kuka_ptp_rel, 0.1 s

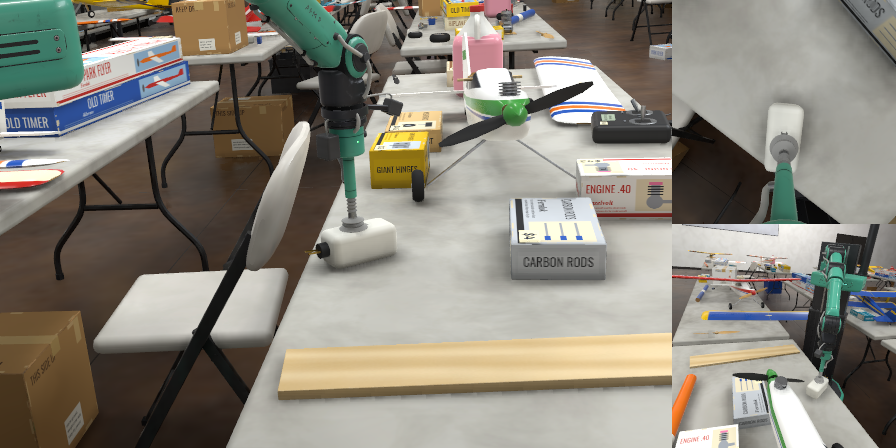R joints -17 93 8 26 0 52 17, 614 172 45, 1 0 -100, 0 -100 0, 0. Torso joints 854. Camera -131 -798 472, 56 76 -32, 79 -61 -7

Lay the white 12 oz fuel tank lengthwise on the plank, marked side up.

PTP_REL {A1 -0.05, A2 0.29, A3 -0.22, A4 -0.22, A5 -0.03, A6 0.17, A7 0.07}
